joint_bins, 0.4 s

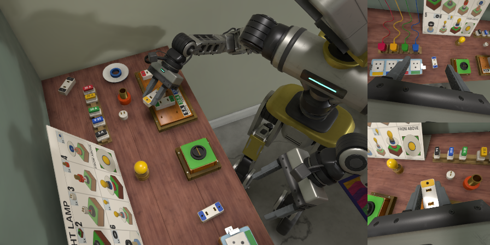R joints -37 25 54 140 -127 73 -1, 299 -445 127, 73 -11 -68, -16 -99 0, 31. L joints 86 38 -64 124 -107 80 42, 431 34 294, 49 -44 -75, -67 -74 0, 83. Torso joints 450. Base. Camera 740 50 966, -43 -34 -83, -62 78 0

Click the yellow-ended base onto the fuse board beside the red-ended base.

110 99 171 119 136 122 119 0 128 128 128 128 128 128 128 193 128 128 128 128
